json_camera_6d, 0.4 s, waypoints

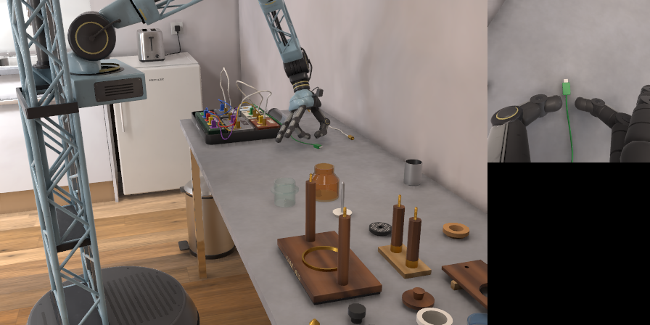R 247 -89 1918, 20 97 -17, -87 10 -48, 20, tips 0 -23 158, 30 125 157, 0 20 160, -30 125 157. Base. Camera 599, -3 -94 -33
{"arm": {"position": [0.247, -0.089, 1.918], "rotation": [0.443, -0.241, -0.863, -0.874, 0.098, -0.476], "gripper": 0.020, "thumb": [0.000, -0.023, 0.158], "index": [0.030, 0.125, 0.157], "middle": [0.000, 0.020, 0.160], "ring": [-0.030, 0.125, 0.157]}, "base": [0.000, 0.000, 0.000]}

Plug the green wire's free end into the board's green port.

{"arm": {"position": [0.247, -0.062, 1.930], "rotation": [0.449, -0.243, -0.860, -0.870, 0.100, -0.483], "gripper": 0.020, "thumb": [0.000, -0.023, 0.158], "index": [0.030, 0.125, 0.157], "middle": [0.000, 0.021, 0.160], "ring": [-0.030, 0.125, 0.157]}, "base": [0.000, 0.000, 0.000]}
